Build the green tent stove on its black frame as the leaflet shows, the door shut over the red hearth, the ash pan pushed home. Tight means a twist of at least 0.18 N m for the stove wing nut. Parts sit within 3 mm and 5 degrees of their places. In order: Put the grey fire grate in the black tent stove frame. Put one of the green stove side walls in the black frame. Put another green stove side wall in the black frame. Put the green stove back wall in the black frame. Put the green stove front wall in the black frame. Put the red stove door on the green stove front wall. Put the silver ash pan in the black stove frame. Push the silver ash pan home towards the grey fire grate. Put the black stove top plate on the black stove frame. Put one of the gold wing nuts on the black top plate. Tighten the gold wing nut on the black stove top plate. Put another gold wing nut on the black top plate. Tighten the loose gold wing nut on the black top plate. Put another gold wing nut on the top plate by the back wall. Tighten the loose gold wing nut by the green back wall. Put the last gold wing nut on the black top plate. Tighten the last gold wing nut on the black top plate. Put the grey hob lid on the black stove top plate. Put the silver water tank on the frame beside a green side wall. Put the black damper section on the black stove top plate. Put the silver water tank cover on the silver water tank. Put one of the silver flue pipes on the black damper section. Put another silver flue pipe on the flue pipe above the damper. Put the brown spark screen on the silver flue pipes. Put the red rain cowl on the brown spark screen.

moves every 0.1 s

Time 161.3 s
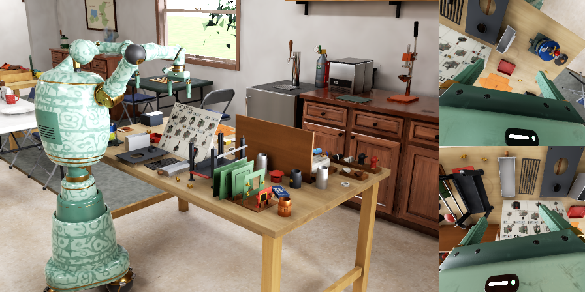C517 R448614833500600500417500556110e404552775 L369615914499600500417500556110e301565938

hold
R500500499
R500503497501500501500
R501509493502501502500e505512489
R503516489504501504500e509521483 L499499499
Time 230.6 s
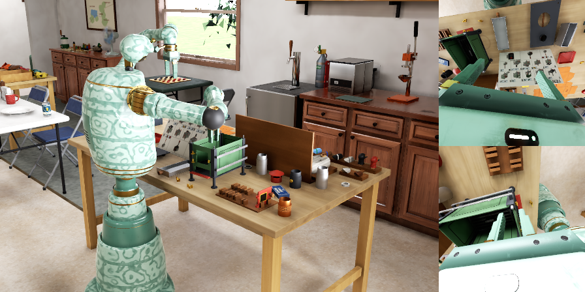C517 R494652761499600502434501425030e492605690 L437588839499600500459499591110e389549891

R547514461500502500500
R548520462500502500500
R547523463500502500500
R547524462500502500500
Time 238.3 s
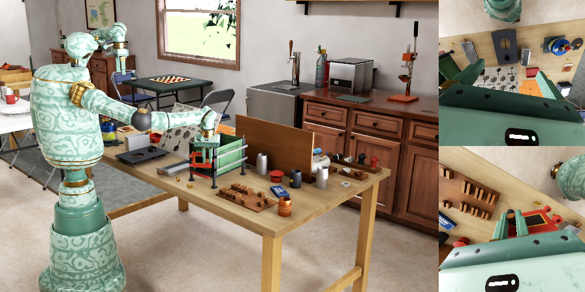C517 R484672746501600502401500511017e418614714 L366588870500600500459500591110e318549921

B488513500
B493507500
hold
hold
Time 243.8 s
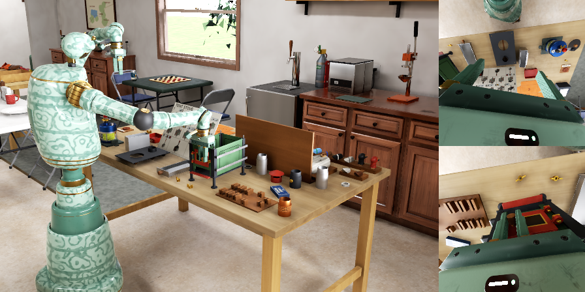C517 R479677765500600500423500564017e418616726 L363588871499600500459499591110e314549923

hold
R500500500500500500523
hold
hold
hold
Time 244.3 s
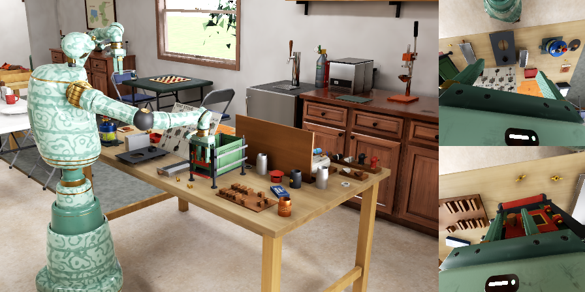C517 R480678765500600500423500564040e418616726 L363588871499600500459499591110e314549923

R499495499
R497488498
R494482496
R489478495
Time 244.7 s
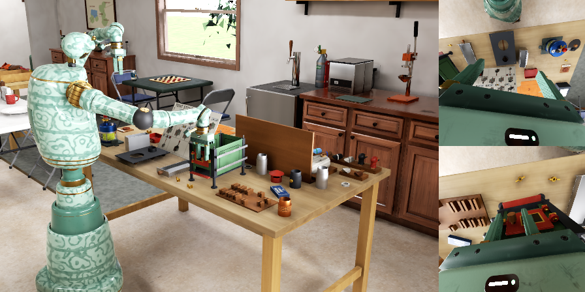C517 R478673764501600500423500564040e417614724 L363588871499600500459499591110e314549923

R481482498501501499500
R470494504503501498500
R462508512504501497500
R459519522506502496500
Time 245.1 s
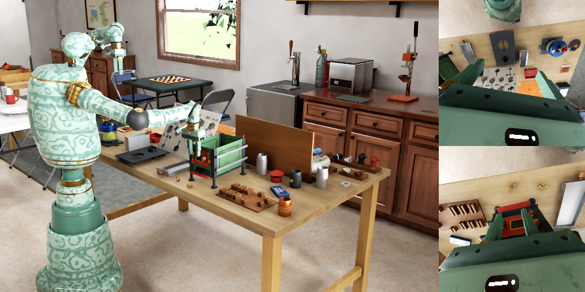C517 R467670766504600504424501565040e412613713 L363588871499600500459499591110e314549923

R461524527507503495500
R464525527506503495500
R470521523505502496500
R479514516504501497500
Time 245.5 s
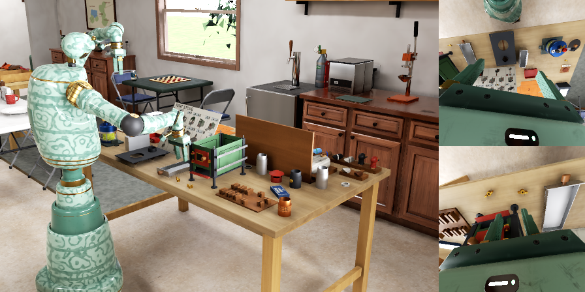C517 R452680777512599512427501568040e408618709 L363588871499600500459499591110e314549923

R487508509
hold
R498500501501500500500
hold
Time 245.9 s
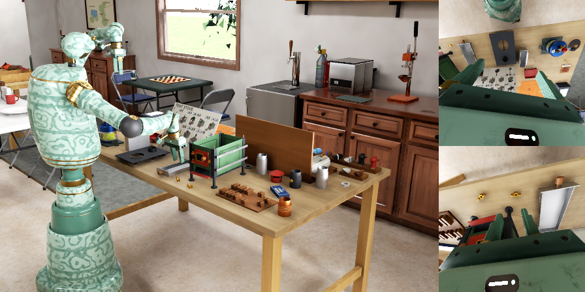C517 R449682779513598514427500569040e407619708 L363588871499600500459499591110e314549923

R500500500
hold
B496502500
B486506501
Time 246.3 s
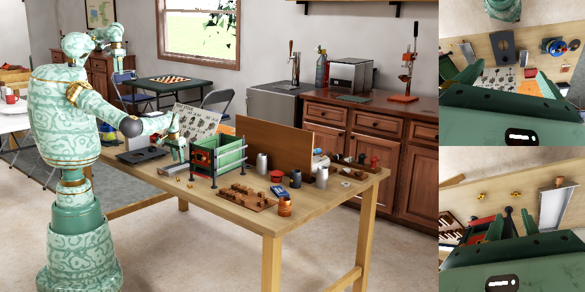C517 R449683779513598514427500569040e406619708 L363588871499600500459499591110e313549923

B472511502
B462515504
B457517504
B462516503
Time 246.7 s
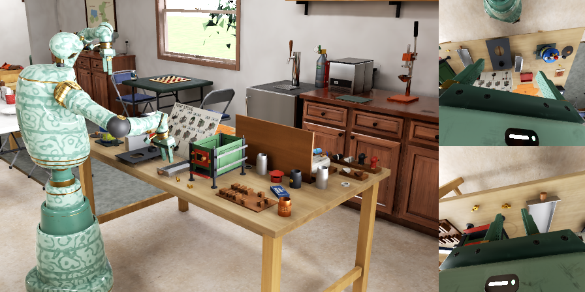C517 R433682780513598514427500568040e392619708 L345588871500600500458499591110e297549922

B472512502
B487505501
hold
hold
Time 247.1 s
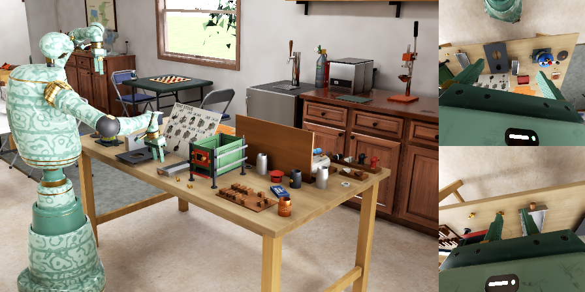C517 R425682780513598514426500568040e384619708 L337588871500600500458500591110e288549922

hold
hold
hold
hold
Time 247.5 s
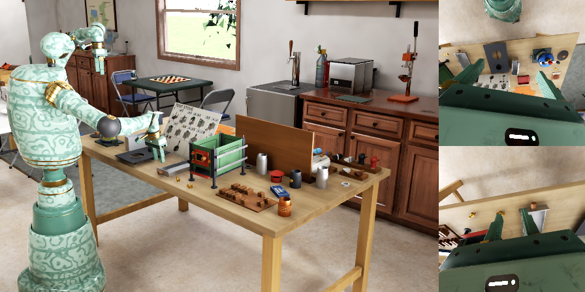C517 R425682780513598514426500568040e384619708 L338588871499600500458499591110e289549922

hold
R501502506501500499540
R502505513502501498540
R505510523503501497540
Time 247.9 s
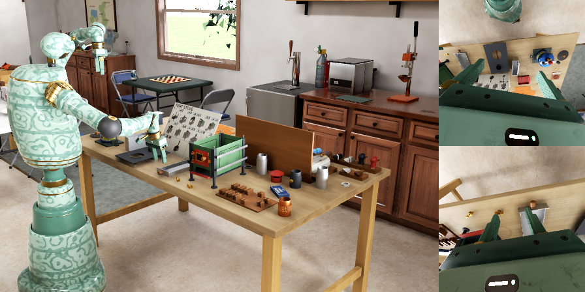C517 R426683783514598516427500568069e385620710 L338588871499600500458499591110e289549922

R508514533504501497540
R511518542505502495500
R512520547505503494500
R510519545505502494500
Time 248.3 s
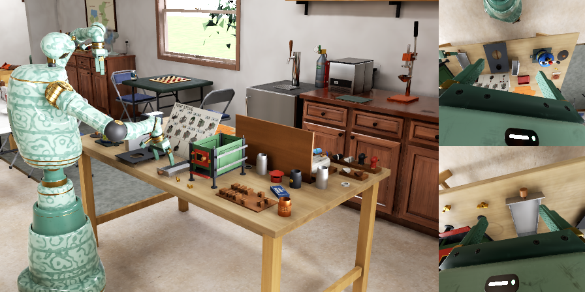C517 R431691799521596521429500570109e388628722 L338588871499600500458499591110e289549922

R509516538505502495500
R507511527504502496500
R505507518503501497500
R502503509
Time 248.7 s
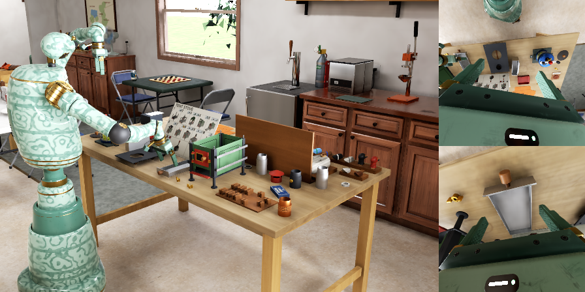C517 R434696812526593526430500572109e389633732 L338588871499600500458499591110e289549922

hold
hold
hold
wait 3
R501507502
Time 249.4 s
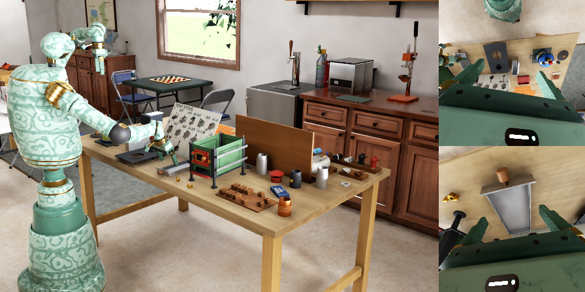C517 R434696813527593526430500572109e389634732 L338588871499600500458499591110e289549922

R503515505
R504520506
R505521506500500499500
R505519505
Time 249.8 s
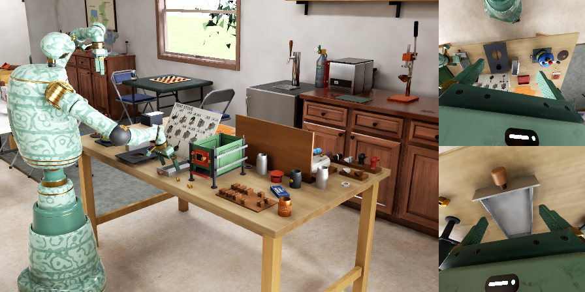C517 R435704815527593526430500571109e388637737 L338588871499600500458499591110e289549922

R504514504
R502508502
hold
hold
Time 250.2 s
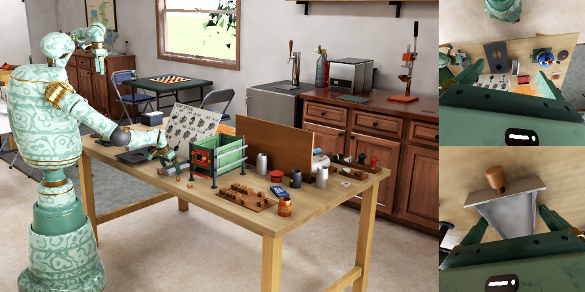C517 R437708816527593526430500571109e387639740 L338588871499600500458499591110e289549922

hold
R500499500500500500460
R500499500500500500460
R500499500500500500460
R499499500500500500490
R499499500500500500490
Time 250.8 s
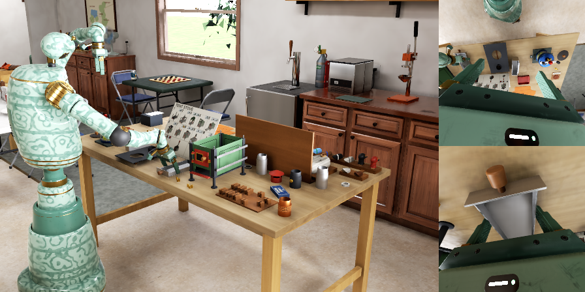C517 R437708816527593526430500571089e388639740 L338588871499600500458499591110e289549922

R500499500500500500490
R500495500
R500488500
R499482496
R495479489
